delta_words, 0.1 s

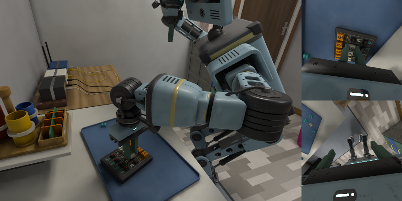R 99 142 891, 0 100 0, 14 0 99, 110. L -53 418 417, 1 100 -1, -70 0 -72, 18. Base. Camera 467, 1 48 88, 100 -2 0

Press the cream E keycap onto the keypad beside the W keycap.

L down 8 tipaway 0 close 9 B500500500
